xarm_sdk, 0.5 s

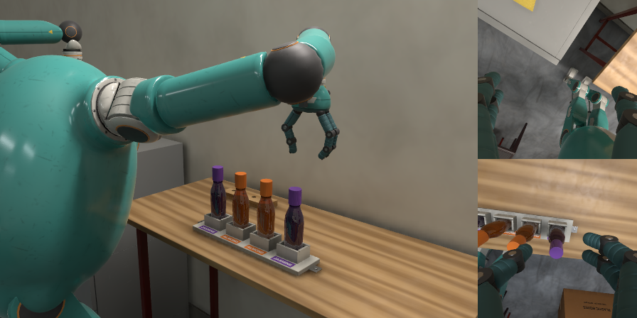R 406 -396 261, 0 1 -100, 18 -98 -1, 59, tips 0 -39 146, 12 38 147, -12 38 147. L 258 429 296, -1 0 -100, 49 -87 0, 126, tips 0 75 145, 12 -74 147, -12 -74 147. Base. Camera -402 -961 501, 69 67 -26, 70 -72 0
right.set_servo_cartesian([406.1, -395.7, 261.4, -179.7, 0.0, 10.5])
right.set_gripper_position(401)
right.move_thumb(0.0, -38.8, 145.9)
right.move_index(11.5, 37.8, 146.5)
right.move_middle(-11.5, 37.7, 146.6)
left.set_servo_cartesian([258.2, 429.5, 295.8, -179.7, 0.4, 29.6])
left.set_gripper_position(850)
left.move_thumb(0.0, 75.1, 145.4)
left.move_index(11.5, -74.0, 146.6)
left.move_middle(-11.5, -74.0, 146.6)
base.move(0.0, 0.0, 0.0)

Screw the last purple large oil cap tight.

finish()
